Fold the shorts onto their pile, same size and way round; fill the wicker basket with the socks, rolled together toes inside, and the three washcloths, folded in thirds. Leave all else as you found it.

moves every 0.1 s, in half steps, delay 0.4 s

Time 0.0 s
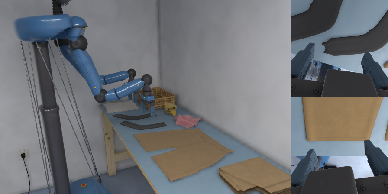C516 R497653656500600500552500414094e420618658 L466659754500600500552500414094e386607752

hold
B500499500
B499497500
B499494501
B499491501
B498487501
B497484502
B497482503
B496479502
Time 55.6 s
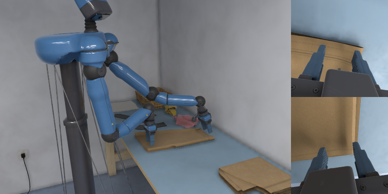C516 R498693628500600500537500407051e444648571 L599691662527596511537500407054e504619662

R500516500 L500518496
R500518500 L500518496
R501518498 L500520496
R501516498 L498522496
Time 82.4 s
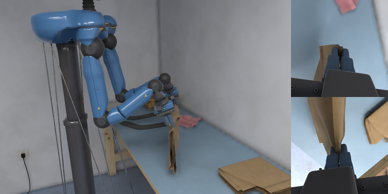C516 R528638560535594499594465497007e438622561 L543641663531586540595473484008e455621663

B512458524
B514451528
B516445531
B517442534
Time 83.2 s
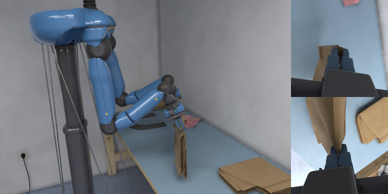C516 R541638546535594502594465507007e452622536 L545641649527586543596473495008e457621639

B519437537
B518439536
B517443534
B515447531
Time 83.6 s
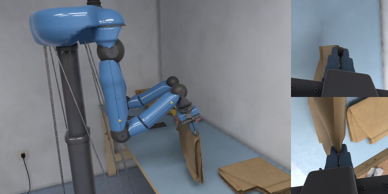C516 R556638532534594506592465518007e469622513 L548641636522586546596473506008e462621616

B513454527
B511460523
B509468519
B506476514
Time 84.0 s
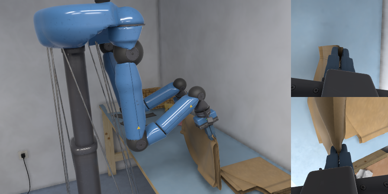C516 R573638521533594510590465528007e488622492 L553641623516586548595473517008e469621594

B504485509
hold
hold
hold
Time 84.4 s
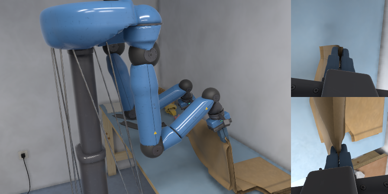C516 R584638514532594513587465534007e501622479 L557641614512586550593473523008e476621580

hold
hold
hold
B500500500
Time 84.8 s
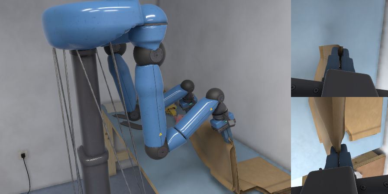C516 R586638513532594513587465536007e504622477 L558641613512586550593473525008e477621577

hold
hold
hold
hold
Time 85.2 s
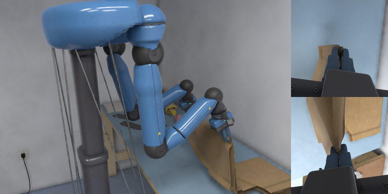C516 R586638514532594513587465536007e504622477 L557641614512586550593473525008e477621577

hold
hold
hold
hold
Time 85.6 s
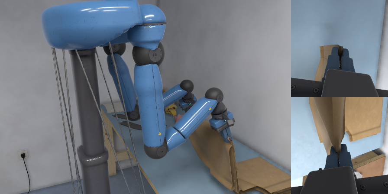C516 R586638514532594513587465536007e504622477 L557641614512586550593473525008e477621577

hold
hold
hold
hold
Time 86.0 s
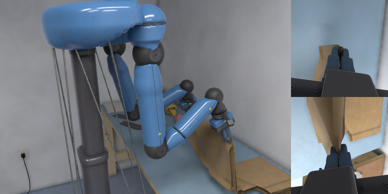C516 R586638514532594513587465536007e504622477 L558641614512586550593473525008e477621577

hold
hold
hold
hold
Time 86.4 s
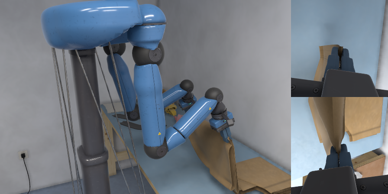C516 R586638514532594513587465536007e504622477 L557641614512586550593473525008e477621577

hold
hold
hold
hold
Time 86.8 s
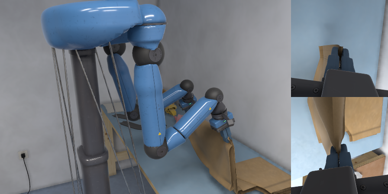C516 R586638514532594513587465536007e504622477 L558641614512586550593473525008e477621577

hold
hold
R509502501499500502500 L507504500
R521506501 L516508500500502500500
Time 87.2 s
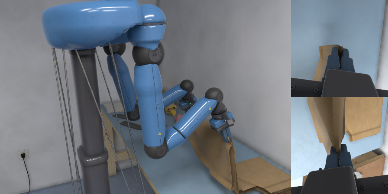C516 R586638514532594513587465536007e504622477 L558641614512586550593473525008e477621577

R530512501500502504500 L523512500
R534514502499502506500 L528512500500502500500
R536514503497502505500 L528516500500502500500
R536516505498502503500 L527518502500502500500
R535520507 L529520506
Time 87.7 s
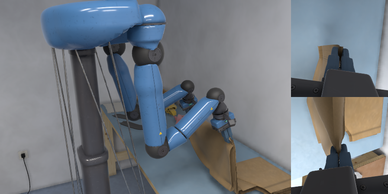C516 R588639514531594512587466536007e506622478 L559642614512586549593473524008e478620577

R535524507500500504500 L530526508499500502500
R534530509 L533532508497500501500
R538534511499500502500 L534534509
R541536510499500502500 L536538510
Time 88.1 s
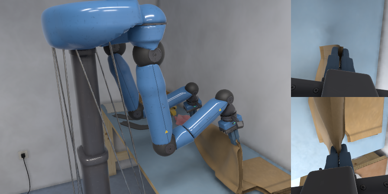C516 R596642515528596511589470535007e513621481 L565645614512586549594473523008e482619577

R541536510498500503500 L537540512497500501500
R537538512 L537538512
R537536512499500502500 L537536512
R538534513 L537538512
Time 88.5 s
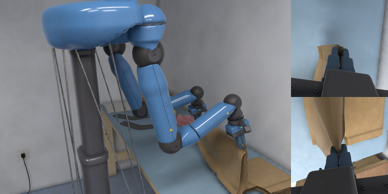C516 R604649517525596510590473535007e519620483 L573652616512587548594474524008e488618578

R540534515499500502500 L536538514499500497500
R540538515 L537538515
R541538517499500502500 L539538516499500497500
R539534516 L540536515
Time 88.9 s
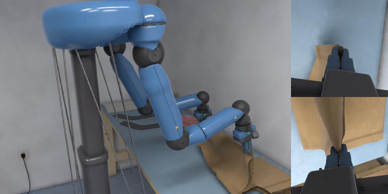C516 R613658519523597509590475535007e527618486 L581661618511588547594475524008e495615580

R536530514 L536534514499502497500
R529526510500500500500 L529526510
R523518509 L519518507498500499500
R511508504 L510508503
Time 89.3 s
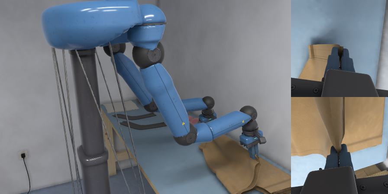C516 R622666523521597508591477535007e535615489 L590670622512588547593474524008e504610582

hold
hold
L497498501
hold
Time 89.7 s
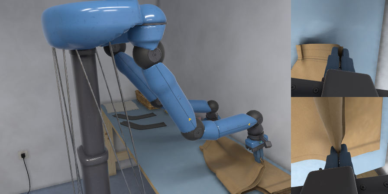C516 R629673525521598508591478535007e542611492 L596677624513588546593473524008e512605584

hold
hold
hold
Re502508501 L500498500e496512500
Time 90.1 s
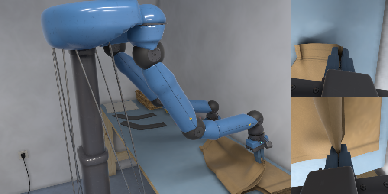C516 R629673526521597508591477535007e543611492 L597677624513588546593473524008e513604584

Re502516501 Le494520499
Re503518499 Le493526500
R500496500e503518499 Le494524499
Re504530500 Le491538499
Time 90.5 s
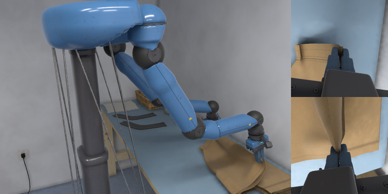C516 R629673526521597508591477535007e543611492 L597677624513588546593473524008e513604584

Re503524499 L499498502500500500500e493530500
Re503532502 Le494538499
R498498499499498502500e506540501 Le494548499
R500496500e506538501 Le496544500
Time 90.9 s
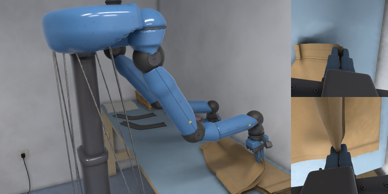C516 R629673526521597508591478535007e542614492 L597677624513588545593473524008e512609584

Re506536501 Le497542498
Re506536501 Le498542499
Re508536502 Le500542500
Re508536502 Le500540500
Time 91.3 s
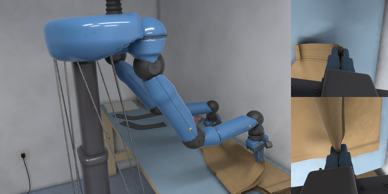C516 R629673525521598508591478536007e543621492 L597677624514588545593473524008e510617584

Re508536502 Le502538501
Re510534503 Le503538499
Re510534503 Le504538500
Re510534503 Le504538500
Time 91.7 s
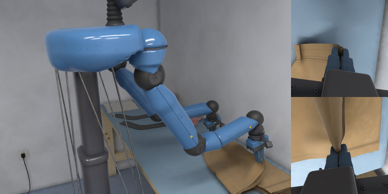C516 R629673526521598508591478536007e544629492 L597677624514588545593473524008e510626584

Re511534504 Le506538501
R500500500e511534504 Le506538501
Re510528503 L500500500e506530501
Re508518502 Le504520500
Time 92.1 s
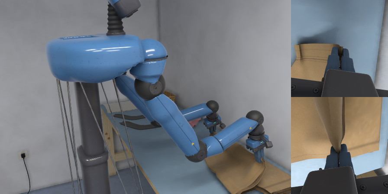C516 R629673526520598508591478536007e546637493 L597677624514588545593473524008e510634584

Re506512501 Le503514499
hold
Re503506499 Le500508500
hold
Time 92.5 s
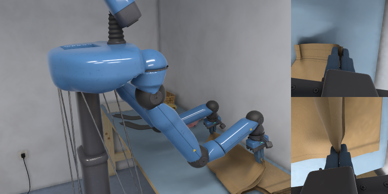C516 R629673526521598508591478536007e548644494 L597677624514588545593473524008e512642584

hold
hold
hold
hold
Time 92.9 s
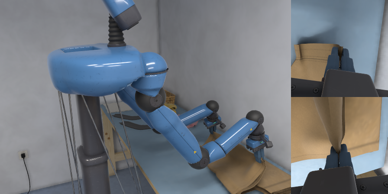C516 R629673526520598508591478536007e549646494 L597677624514588545593473524008e512644584

R507508504 L509508505
R518514508 L520516509499500497500
R526518511501502503500 L527520514498500496500
R530520513 L530522516
R533522515 L535524516498502496500
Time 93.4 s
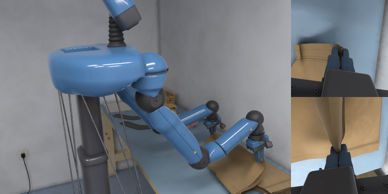C516 R630673526520598508591478536007e549646494 L597677624514588546593473524008e512645584

R533522515500500500500 L535524516498502496500
R530522513 L531524514498502496500
R530520513499500502500 L530524513499502495500
R528522512 L528524512497502494500
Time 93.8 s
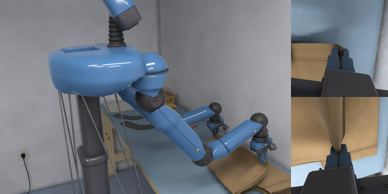C516 R635677528519598508591479535007e552644496 L603682627515588544593472524008e516642586

R527522509 L526524511497502494500
R527522509500500500500 L526524511500502493500
R527522509 L524526510500502493500
R523522509 L523524509499502490500
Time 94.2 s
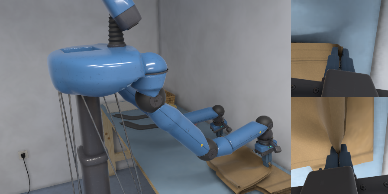C516 R642683531518598507592481535007e558639498 L610688630518589542592470524008e521637588

R521520508499500502500 L520522509498502492500
R518516508 L517518507500502493500
R515512506 L513512505
L505508503
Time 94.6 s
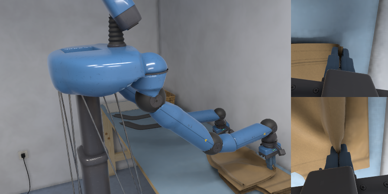C516 R648688533517598507592481535007e563633500 L616693632523588541591465523008e525633590

R503500499 L502500501501500498500
hold
hold
hold
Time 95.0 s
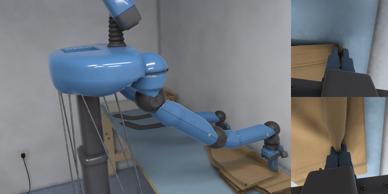C516 R652691535516598507592483535007e568627502 L619697634527587540590462522008e527630591

R504502500500500500505 L503502502500500500510
R506502501501498498520 L505502503500500500516
R508502502500498496500 L508502502
R510502503499500497524 L506502501498500499527
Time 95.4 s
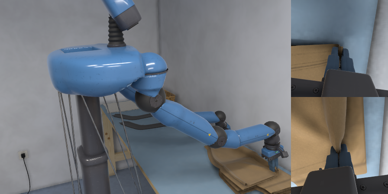C516 R652691535516598507592482535007e568627502 L619697634528587540589461522008e527630591

R509500505501500498500 L506500501
R507498504501500498507 L505500503500502500520
R503496502 L504496500
R503490502500500500505 L503490499498500499506
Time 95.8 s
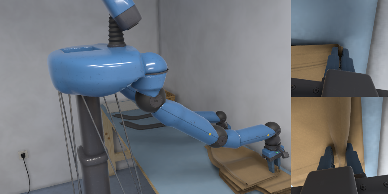C516 R653692535518598507591481536033e569626502 L621698634528587540589461522015e529628592

R503482502 L503482499
R503474502 L503478499498500499500
R503468502 L501474498497500498500
R503466499 L500472500
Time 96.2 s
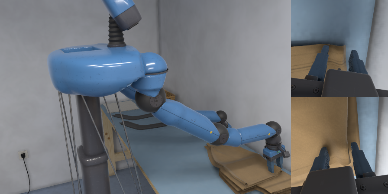C516 R655691536519598507591480535050e570624503 L622697634528587539590461522047e530626593

R500466493 L497470498496500500500
R498464487500500500503 L491466495495500501503
R495462481 L485464494492498502500
R495462476 L481466493491498504500
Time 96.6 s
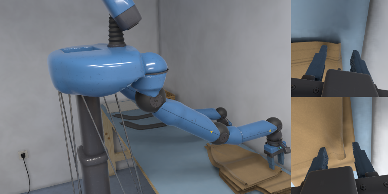C516 R656686536518598507591480536050e570623503 L622692634529588538589460523048e529627593

R495466476 L481470493491498504500
R497472482 L484476495494498503500
R497486489 L492488498
hold
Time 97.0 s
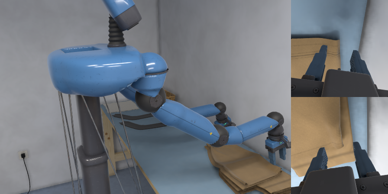C516 R655678533519598507591480535053e570625501 L620685633528590533589463525048e527630593

L500500500
hold
hold
hold
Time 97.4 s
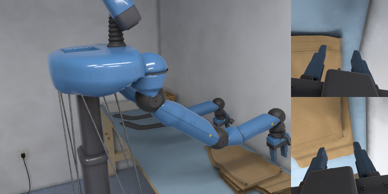C516 R655673530519598508591480535053e569627499 L618681632527592530590465527051e525631593

hold
R496500502500506500500 L488498497499506502500
R494500503502514501500 L478498494501510503500
R491500504502518501500 L472498493501512503500
R491500504502520501500 L468498491501514505500
R491502504503522502500 L465498493501516505500
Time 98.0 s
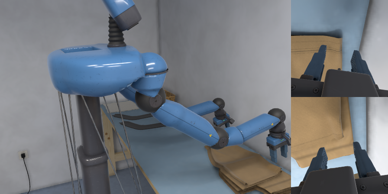C516 R655673530519598507591480535053e569627499 L618681632526592530590465527051e525631593

R491502504503524502500 L463498492501518505500
R490502506503526502500 L459498490501520505500
R487502506503528502497 L458496489502520504500
R487502506503530502500 L455496490504520505500
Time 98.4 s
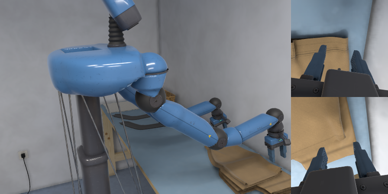C516 R653674531519598506595480524053e568628500 L612680631526592528593468519051e520637592

R487502506503530502500 L453496489503522506500
R487500506504532500500 L452498488503522506500
R484502507504532500500 L451498489503522506500
R484502507504534500500 L449496488504524505500
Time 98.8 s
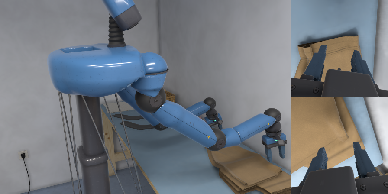C516 R651674532518598505598482504053e566629501 L603680629527593526595470504051e512643591

R486502508504534500500 L447496487506524506500
R486502508504534500500 L447496487506524506500
R484502507506536501500 L447496487506526506500
R484504507507536500500 L444496488506526506500
